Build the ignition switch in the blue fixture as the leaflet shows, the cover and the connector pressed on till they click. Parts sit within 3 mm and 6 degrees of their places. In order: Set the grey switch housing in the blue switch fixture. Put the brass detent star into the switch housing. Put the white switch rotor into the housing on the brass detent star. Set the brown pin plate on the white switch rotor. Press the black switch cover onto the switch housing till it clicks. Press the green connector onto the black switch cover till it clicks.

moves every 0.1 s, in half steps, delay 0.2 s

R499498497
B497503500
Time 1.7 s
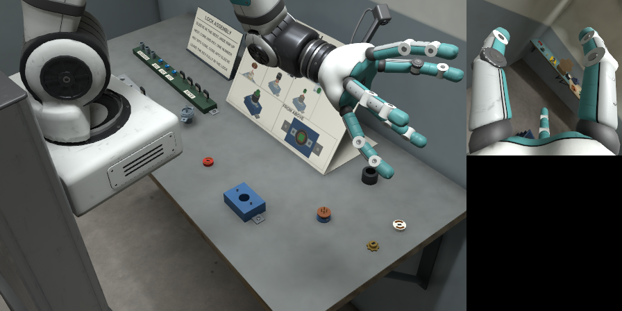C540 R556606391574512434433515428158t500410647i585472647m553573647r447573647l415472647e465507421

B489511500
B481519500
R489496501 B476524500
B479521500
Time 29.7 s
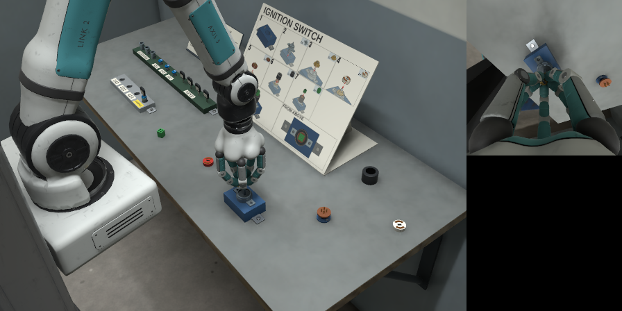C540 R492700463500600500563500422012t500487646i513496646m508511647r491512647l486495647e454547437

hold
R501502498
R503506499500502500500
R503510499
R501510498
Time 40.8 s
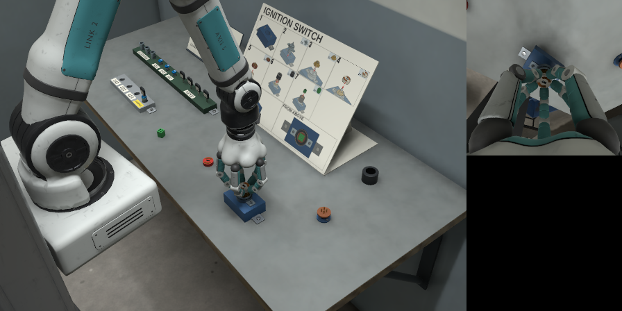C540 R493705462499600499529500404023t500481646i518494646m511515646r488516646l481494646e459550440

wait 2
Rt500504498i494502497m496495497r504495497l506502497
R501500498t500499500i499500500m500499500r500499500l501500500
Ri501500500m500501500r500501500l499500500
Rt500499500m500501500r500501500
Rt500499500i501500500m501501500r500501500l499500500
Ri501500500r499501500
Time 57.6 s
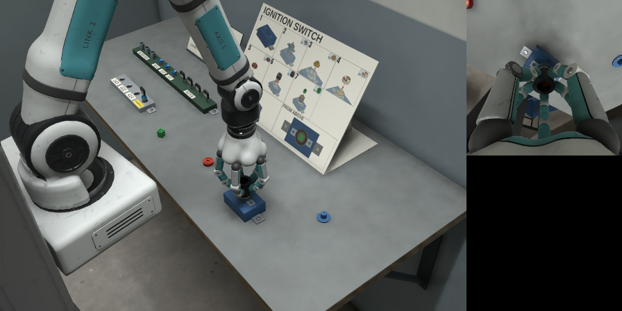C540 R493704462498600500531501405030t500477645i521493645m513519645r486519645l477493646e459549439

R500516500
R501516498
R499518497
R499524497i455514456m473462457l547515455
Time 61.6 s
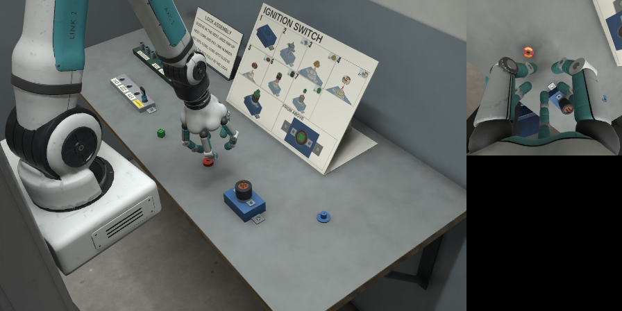C540 R473697495515596522560509420050t500467647i531490646m520527646r481527646l469490646e440545445

R429520579487472506500
R425518578483472507500
R423520573480474508500
R424520569478476509500
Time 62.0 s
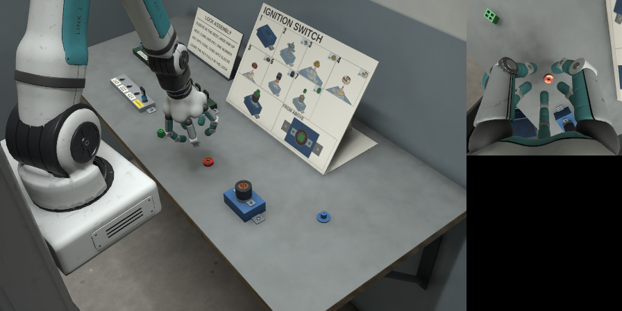C540 R459701512508598519575506434050t500467647i531490646m520527646r481527646l469490646e436550458

R426520568478478508500
R433522560484484505500
R444522548488492504500
R465522528495496503500
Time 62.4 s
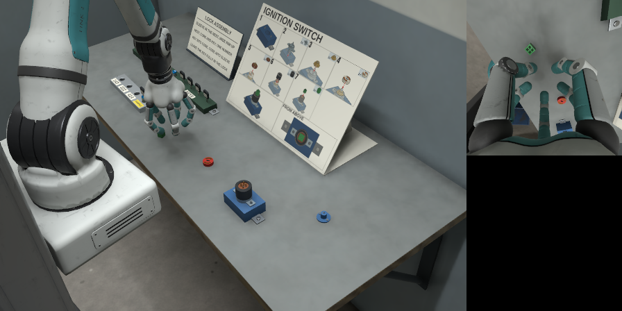C540 R444706526502600505584501446050t500467647i531490646m520527646r481527646l469490646e432557469

R486522510
R498514499
hold
hold
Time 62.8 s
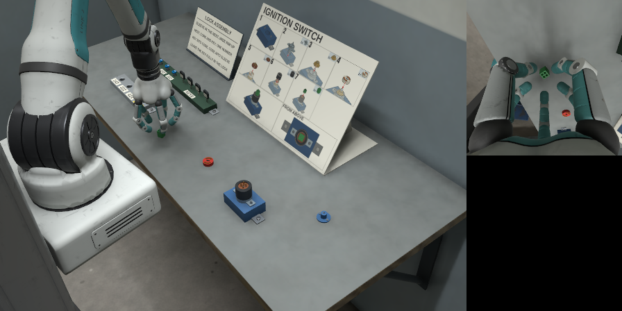C540 R436711533500600499586499449050t500467647i531490646m520527646r481527646l469490646e429563476

hold
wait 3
R501508498t500503500i498500500m499498500r502497500l503501500
R501518498t500507500i494502500m497495500r504495500l506502500
R501522498t500510500i491503500m495493500r505492500l509503500
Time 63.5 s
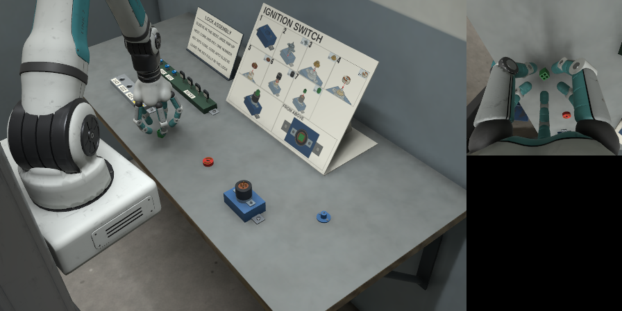C540 R436712533500600500586500449049t500468647i531490646m519527646r481526646l469490647e429564477

R501520496t500511500i489503500m493491500r506491500l511503500
R501512496t500511500i489503500m493491500r507490500l512504500
R501506498t500511500i489504500m493491500r507490500l512504500
R499502497t500505500i489504500m493491500r507491500
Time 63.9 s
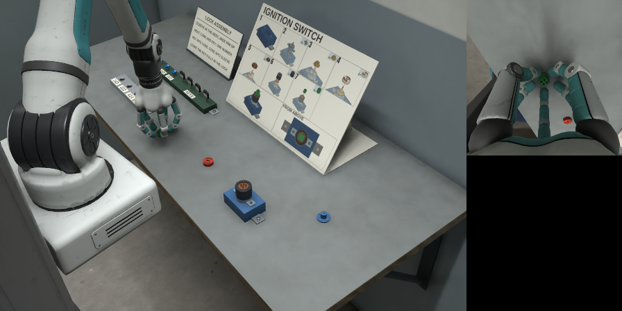C540 R436717533500600500586500449026t500480647i521493647m513518647r487517647l480494647e429567480

Rt500506500i495502500m497496500r503495500
Rt500502499i498500499m499499499r502497498l503501499
Rt500508495i491503494m495492494r507490493l511503493
Rt500514491i483506488m489485488r512483487l519506487
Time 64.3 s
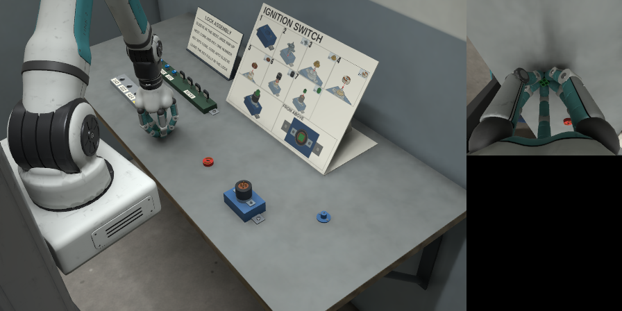C540 R436717533500600500586500449015t500485648i515495648m510513648r491513649l486496648e429567480

Rt500518489i478507485m486481485r514479483l523507484
R501496496t500521487i474508481m484477481r516475479l527508480
R504484493t500531476i462512464m478467465r523465462l540512462
R512472483t500537466i456514450m475462452r526461448l545514448
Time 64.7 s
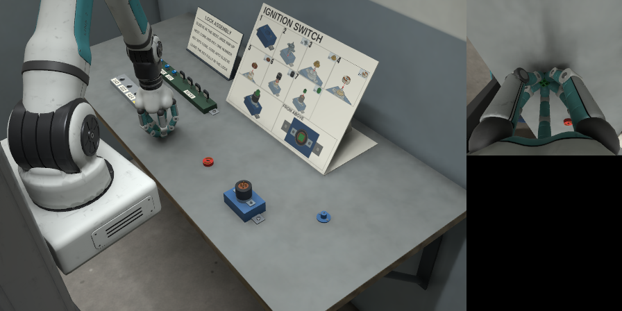C540 R436717533500600500586500449011t500486646i513496646m507512645r493511646l488497646e429567480

R531464458500504500500l545513448
R551464435500508500500t500537466m476463453r524461449
R563466420500512500500t500537467i456512451r524461450l545511449
R567470415500514500500
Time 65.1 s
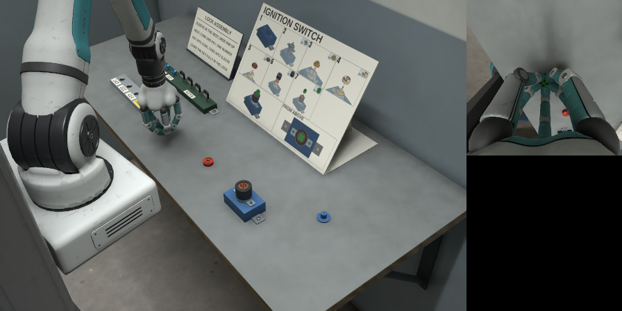C540 R442711525500600500585500447009t500487646i513497645m506511645r495511646l489498646e432560473

R567472415500516500500
R567474413498518499500
R567474413498518499500r523460450
R567474413498518499500
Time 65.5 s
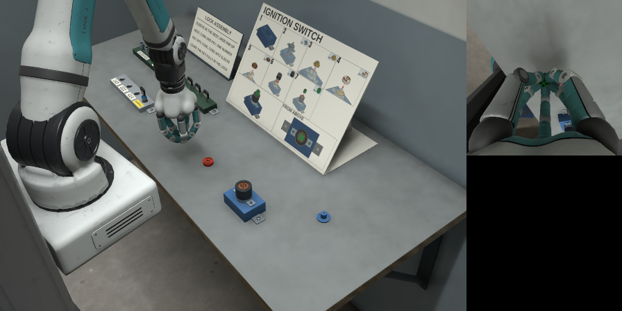C540 R457705507500600500578500437009t500487646i513497645m506511645r495511646l489497646e439553461

R567474413500518500500
R567476415500518500500
R566476417499518497500m477463454r522460450l545511448
R564478418499516497500
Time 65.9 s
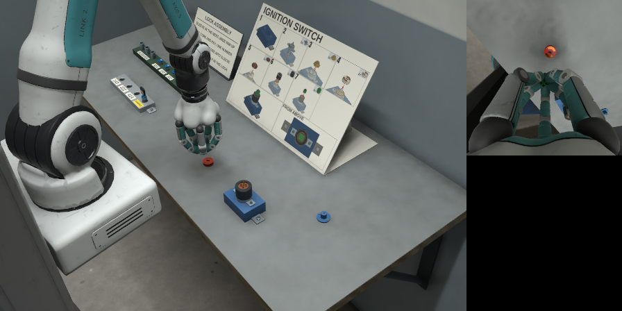C540 R471700489499600501569501427009t500487646i512497645m506511645r495511646l489497646e445547448

R563482420498514499500
R560484421498514499500
R555490430498510499500
R548498440498506499500i456512450m478463455r522460451
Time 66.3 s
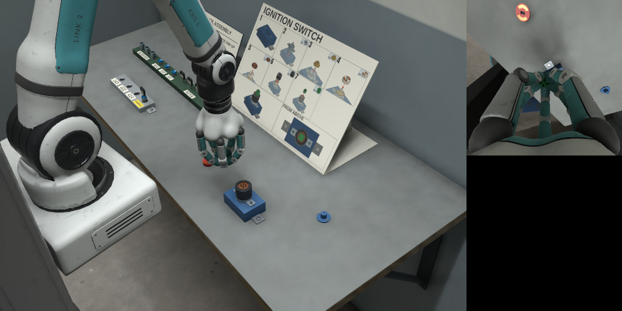C540 R483696474499600501561501421009t500487646i512497645m506511645r495511646l489497646e447545440

R535506459
R519512475
R508510488
hold
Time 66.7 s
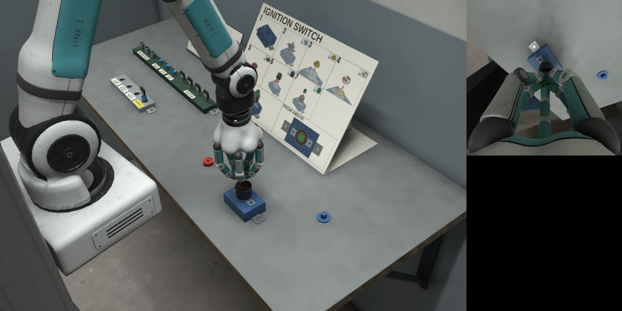C540 R492697463499600500558500418009t500487646i512497645m506511645r495511646l489497646e451545435

Rt500537466m478463456r521460452l546511447
hold
hold
hold
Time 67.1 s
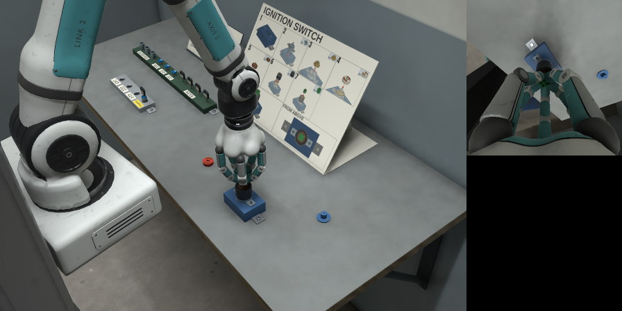C540 R493698462500600500558500418009t500487646i512497645m506511645r495511646l489497646e453545435

Rm479463457
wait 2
R501500496503498503500m479463458r520459453
R501504496504496506500
R501506496503496503500
R501508496502498501500
